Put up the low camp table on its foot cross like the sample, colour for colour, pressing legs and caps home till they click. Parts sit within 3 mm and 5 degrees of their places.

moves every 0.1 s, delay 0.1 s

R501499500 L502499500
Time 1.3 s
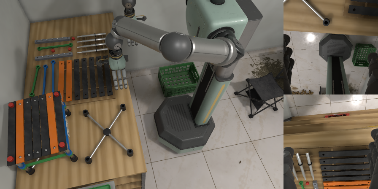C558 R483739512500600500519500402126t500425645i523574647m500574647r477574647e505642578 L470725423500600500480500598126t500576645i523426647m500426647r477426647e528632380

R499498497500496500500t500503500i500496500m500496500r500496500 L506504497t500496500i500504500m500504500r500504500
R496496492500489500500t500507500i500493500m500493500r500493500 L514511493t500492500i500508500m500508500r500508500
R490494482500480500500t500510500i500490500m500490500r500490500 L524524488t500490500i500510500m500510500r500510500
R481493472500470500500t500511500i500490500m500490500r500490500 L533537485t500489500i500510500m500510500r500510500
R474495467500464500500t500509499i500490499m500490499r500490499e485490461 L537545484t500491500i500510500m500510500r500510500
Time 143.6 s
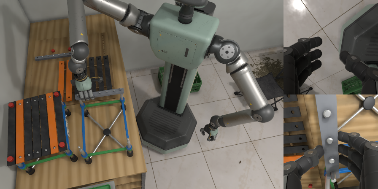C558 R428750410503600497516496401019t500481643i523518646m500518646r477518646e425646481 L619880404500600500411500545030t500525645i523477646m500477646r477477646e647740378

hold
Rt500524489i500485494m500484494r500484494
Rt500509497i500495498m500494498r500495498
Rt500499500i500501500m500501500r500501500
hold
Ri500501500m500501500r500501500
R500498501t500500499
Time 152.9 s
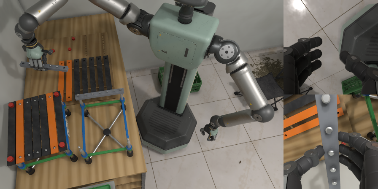C558 R368730444501600496485496401019t500482643i523519646m500519646r477519646e425645495 L619880404500600500411500545030t500525645i523477646m500477646r477477646e648741378

B502513508
R502498500 B505528516
B507542524
B509552529
B509556532
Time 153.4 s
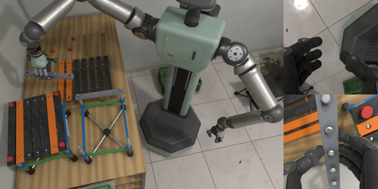C558 R384730421501600496492496400019t500482643i523519646m500519646r477519646e438645476 L638879398500600499408501539030t500525645i523477646m500477646r477477646e668741374

B508553531
R497501505 B507545527
B506535520
B503519512
B502508506
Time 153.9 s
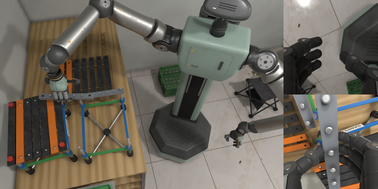C558 R409729393501600497501497400019t500482643i523519646m500519646r477519646e457646453 L663880393500600500405500531030t500525645i523477646m500477646r477477646e695740372

B504512508
B508526515
B512540523
B516550528
B517555531
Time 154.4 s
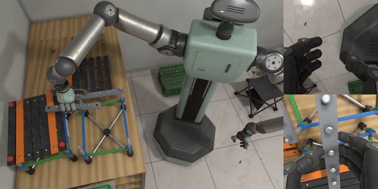C558 R425730373502600496507496400019t500482643i523519646m500519646r477519646e471645435 L680880389500600500403501525030t500525645i523477646m500477646r477477646e713741370

B517555531
B514548528
B511536521
B507522513
hold
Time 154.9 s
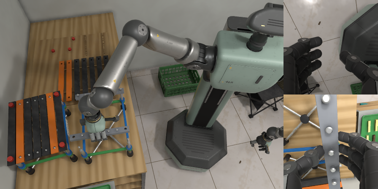C558 R455729345501600497516497401019t500482643i523519646m500519646r477519646e493645411 L707880384500600500401500516030t500525645i523477646m500477646r477477646e741740368

hold
hold
hold
hold
hold
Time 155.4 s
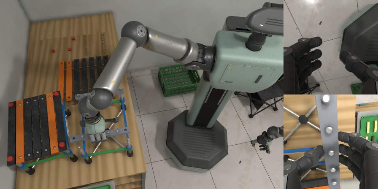C558 R453730345502600497516496401019t500482643i523519646m500519646r477519646e493645411 L706879384500600500401501516030t500525645i523477646m500477646r477477646e741741368

hold
hold
hold
R502503497
R505508492
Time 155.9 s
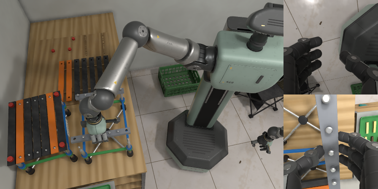C558 R454730344502600497516496401019t500482643i523519646m500519646r477519646e493646410 L706879384500600500401500516030t500525645i523477646m500477646r477477646e741741368

R504514493500501500500t500531484i500478491r500479491
R502517496
R500515499
R500508501
R501503502
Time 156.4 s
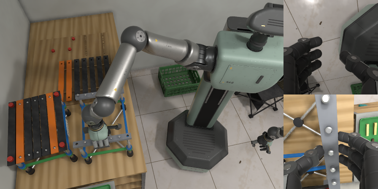C558 R455738342502600497515497401020t500481643i523518646m500518646r477518646e491649408 L706879384500600500401500516030t500525645i523477646m500477646r477477646e741741368

hold
hold
hold
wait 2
R501501501501500500500
R501504500501500499500
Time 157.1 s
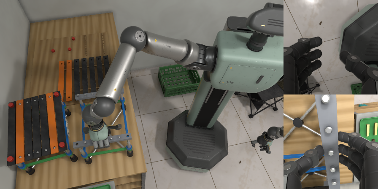C558 R455738342502600497515497401020t500481643i523518646m500518646r477518646e491650408 L706880384500600500401500516030t500525645i523477646m500477646r477477646e741741368

R501505500
R501505501500500500500
R501505502
R501505501
R501505501
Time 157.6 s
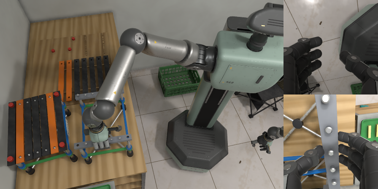C558 R455742342503600498515497401020t500481643i523518646m500518646r477518646e491651407 L706880384500600500401500516030t500525645i523477646m500477646r477477646e741741368

R501507501
R501509501
R500511502
R500512502
R501511501
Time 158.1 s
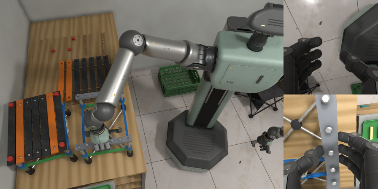C558 R455747341503600498515497401020t500481643i523518646m500518646r477519646e489654407 L706880384500600500401500516030t500525645i523477646m500477646r477477646e741741368

R501509501
R501506501
R501503501
hold
hold
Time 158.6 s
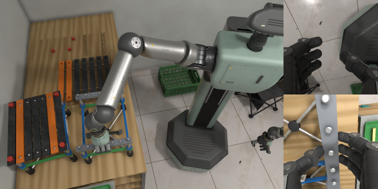C558 R455751341503600498515497401020t500481643i523518646m500518646r477518646e488655407 L706880384500600500401500516030t500525645i523477646m500477646r477477646e741740368

Rt500517493i500489496m500490496r500489496
R501499501t500499500i500499500m500499500r500499500
Ri500501500m500501500r500501500
hold
Rt500500499i500501500m500501500r500501500
R500497502i500501500m500501500r500501500
R500487501t500496500i500505500m500505500r500505500
R500475502t500491501i500510500m500509500r500509500
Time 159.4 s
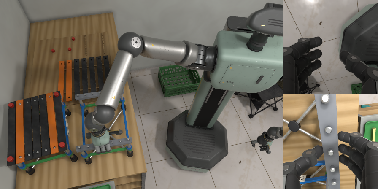C558 R455750342503600498515498401025t500478643i523521646m500521646r477521646e489654407 L706880384500600500401500516030t500525645i523477646m500477646r477477646e741741368

R498462510
R496456521i500505500m500505500r500505500
R491462538e507480527
R487476553501499500500e506482537
R485485560501494500500e505487541
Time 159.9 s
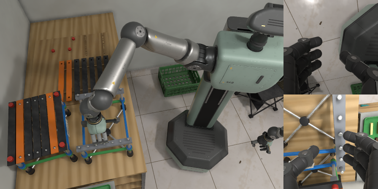C558 R452732353503600497516497401041t500470644i523529646m500529646r477529646e492645420 L706880384500600500401500516030t500525645i523477646m500477646r477477646e741740368

R486489561500489500500e505491542
R488492562501483500500
R489495562501478500500
R490498563501475500500
R490501563500474500500
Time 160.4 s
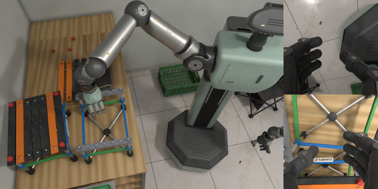C558 R445728386503600498544497410042t500470644i523529646m500529646r477529646e497641443 L706880384500600500401500516030t500525645i523477646m500477646r477477646e741741368

R492505562501473500500
R493508562501472500500
R494511561500472500500
R494514560500472500500
R496517559500472500500
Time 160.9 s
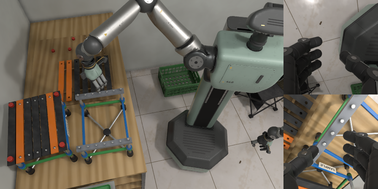C558 R441733419504600498583496444042t500470644i523529646m500529646r477529646e504638457 L706880384500600500401500516030t500525645i523477646m500477646r477477646e741741368

R497520559500472500500
R498524558500472500500
R499528556500473500500
R500531552500475500500
R501534550500477500500
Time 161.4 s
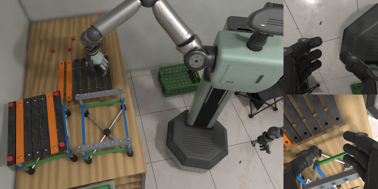C558 R439746450504600499600495492042t500470644i523529646m500529646r477529646e506641465 L706879384500600500401500516030t500525645i523477646m500477646r477477646e741741368

R502538548500482500500
R504542546500487500500
R504546542501493501500
R505547536501497501500
R504543526
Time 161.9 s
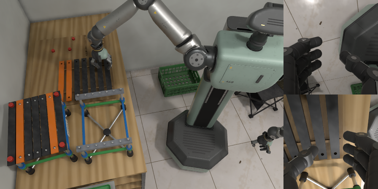C558 R440770474505600500598496517042t500470644i523529646m500529646r477529646e501652472 L706879384500600500401500516030t500525645i523477646m500477646r477477646e741741368

R503535516
R503524508
R502514503
R501506501
hold
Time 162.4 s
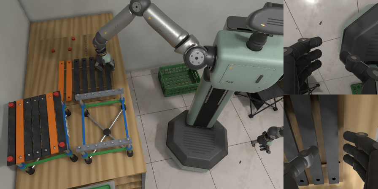C558 R441784480504600500598496518042t500470644i523529646m500529646r477529646e498660474 L706879384500600500401500516030t500525645i523477646m500477646r477477646e741741368

hold
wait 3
R502499499
hold
hold
hold
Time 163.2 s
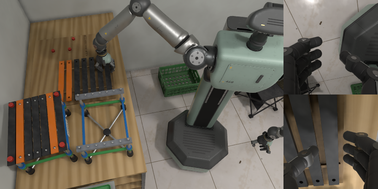C558 R442785480504600500598496518042t500470644i523529646m500529646r477529646e498659474 L706879384500600500401500516030t500525645i523477646m500477646r477477646e741741368

R502512500499501500500t500502500i500497500m500497500r500497500
R504523500t500503500i500499500m500499500r500499500
R503524500t500514497i500493499m500493499r500493499
R502518500t500501500i500498500m500499500r500499500
R502512500t500507499i500496500m500496500r500496500
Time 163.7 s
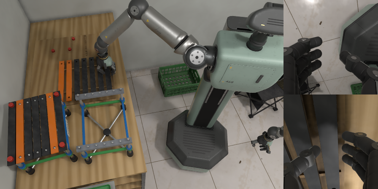C558 R443794479504600499598496517030t500477643i523525646m500525646r477525646e496665475 L706879384500600500401500516030t500525645i523477646m500477646r477477646e741741368

R503507500t500495502i500501501m500501501r500501501
R504505501
R505505501t500494502
R504504501
Rt500499500
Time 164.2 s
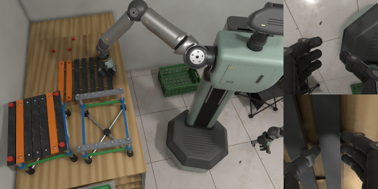C558 R444797480504600499598496517036t500472645i523526647m500525647r477526647e495667475 L706879384500600500401500516030t500525645i523477646m500477646r477477646e741741368

hold
Rt500501500
Rt500502500i500498500m500498500r500498500
R500500500t500505500i500495500m500495500r500495500
Rt500505500
R501500500t500505500i500496500m500496500r500496500
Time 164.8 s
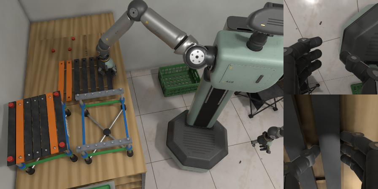C558 R444797480504600499598496517031t500474645i523523647m500523647r477523647e495667475 L706879384500600500401500516030t500525645i523477646m500477646r477477646e741741368

Rt500513496i500494498m500494498r500494498
Rt500526489i500487496m500487496r500487496
Rt500531485i500484494m500484494r500484494
Rt500528487i500486495m500486495r500486495
Rt500527488i500484495m500485495r500485495
R501497501t500526489i500485495
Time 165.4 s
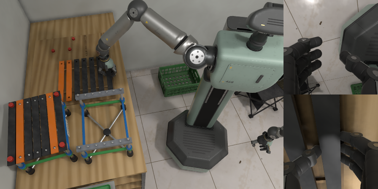C558 R444797480504600499598496517028t500476644i523522647m500522647r477522646e495667475 L706879384500600500401500516030t500525645i523477646m500477646r477477646e741741368

R501487501
R500473500
R500455500
R498441499
R494435497
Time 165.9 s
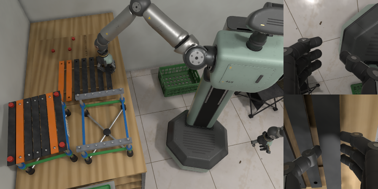C558 R443779480504600500598496517028t500476644i523522647m500522647r477522646e501655474 L706879384500600500401500516030t500525645i523477646m500477646r477477646e741741368

R489437493
R483439488
R478442482
R475445474
R475453468
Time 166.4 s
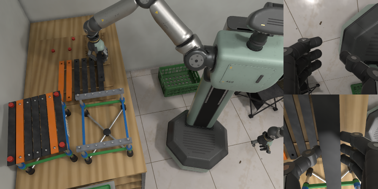C558 R433747472504600500598496517028t500476644i523522647m500522647r477522646e505641463 L706879384500600500401500516030t500525645i523477646m500477646r477477646e741741368

R478460459
R482466449
R492475443
R503483440
R514490440
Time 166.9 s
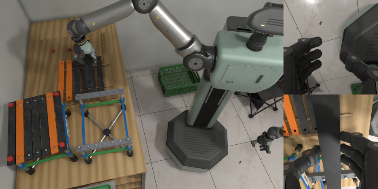C558 R426732444505600500598495517028t500476644i523522647m500522647r477522646e503636448 L706879384500600500401500516030t500525645i523477646m500477646r477477646e741741368

R522495442
R529499443499500499500e506493498
R534502445t500525490e502500508
R537504450e496510518
R541505452e489519522
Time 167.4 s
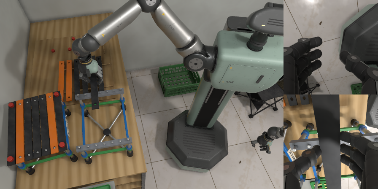C558 R442731413505600500598495517028t500476644i523522647m500522647r477522646e505634449 L706880384500600500401500516030t500525645i523477646m500477646r477477646e741741368

R544505454500500499500e487519516
R546506454e489513505
R547508457
R548508460
R542507468
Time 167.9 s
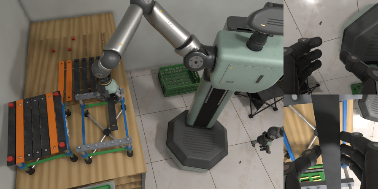C558 R466735389505600500598495517028t500476644i523522647m500522647r477522646e499641452 L706880384500600500401500516030t500525645i523477646m500477646r477477646e741741368

R533506477
R522505486
R513504492
R506502497
hold
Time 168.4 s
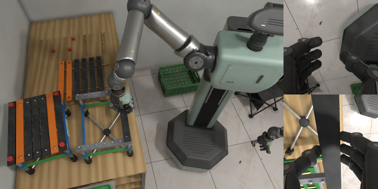C558 R477738381506600500598494517028t500476644i523522647m500522647r477522646e496643449 L706880384500600500401500516030t500525645i523477646m500477646r477477646e741741368

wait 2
R501499501
R501500501
R502505501
R503510501
R502511501
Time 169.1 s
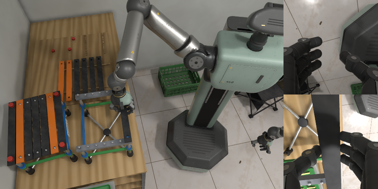C558 R478740381506600500598494517028t500476644i523522647m500522647r477522646e495644449 L706880384500600500401500516030t500525645i523477646m500477646r477477646e741741368

R501508501
R500505501
R501505501
R501505501
R501506502
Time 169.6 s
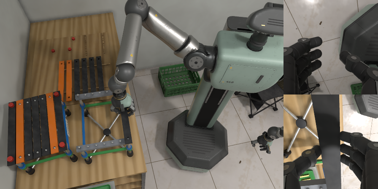C558 R478744381506600500598494517028t500476644i523522647m500522647r477522646e494646449 L706880384500600500401500516030t500525645i523477646m500477646r477477646e741740368

R500509502
R500511501
R501508501
R501502501
hold
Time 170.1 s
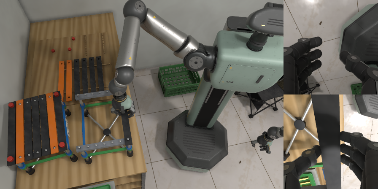C558 R478748381506600500598494517028t500476644i523522647m500522647r477522646e492648449 L706879384500600500401500516030t500525645i523477646m500477646r477477646e741740368

hold
Rt500513496i500492498m500492498r500493498
R500499501t500499500i500499500m500499500r500499500
Ri500501500m500501500r500501500
R501499501
Rt500500499i500501500m500501500r500501500
Ri500501500m500501500r500501500
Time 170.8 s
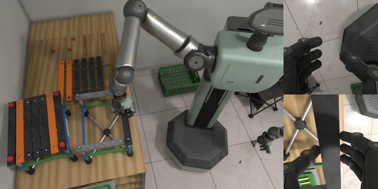C558 R478748381506600500598494517032t500474645i523523647m500523647r477523647e493648449 L706880384500600500401500516030t500525645i523477646m500477646r477477646e741741368

Rt500496500i500506500m500506500r500506500
R500498501t500495500r500505500
R500492501
R501484501t500498501i500502500m500502500
R501472501
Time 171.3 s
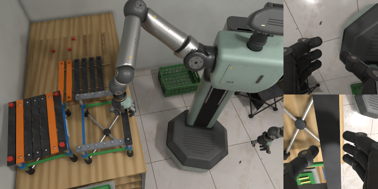C558 R478745381506600500598494517042t500469644i523529647m500529647r477529647e494647449 L706879384500600500401500516030t500525645i523477646m500477646r477477646e741740368

R499464502
R495469504
R490479507
R489490507
R491497506
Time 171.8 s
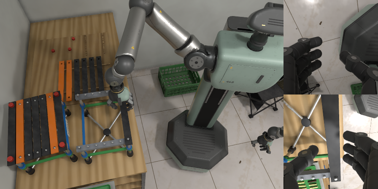C558 R474732383506600500598494517042t500469645i523529647m500529647r477529647e499641451 L706880384500600500401500516030t500525645i523477646m500477646r477477646e741741368

R496500504
hold
hold
hold
hold
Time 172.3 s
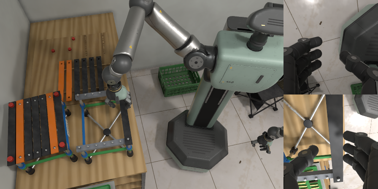C558 R473732384506600500598494517042t500469645i523529647m500529647r477529647e499641451 L706880384500600500401500516030t500525645i523477646m500477646r477477646e741740368

B500496498
B500485492
B500470483
B500457475
B499447470
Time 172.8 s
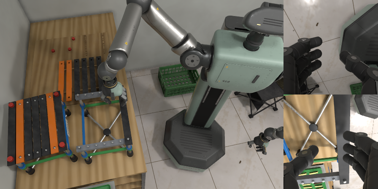C558 R461732392505600500599495512042t500469645i523529647m500529647r477529647e489641458 L693880382500600500402500520030t500525645i523477646m500477646r477477646e727740364

B499442468
B499445470
B499451472
B499462478
B499476486
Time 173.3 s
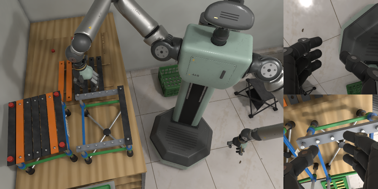C558 R428733416506600499600494501042t500469645i523529647m500529647r477529647e465641479 L659879381501600499405501530030t500525645i523477646m500477646r477477646e691741359

hold
hold
hold
hold
hold
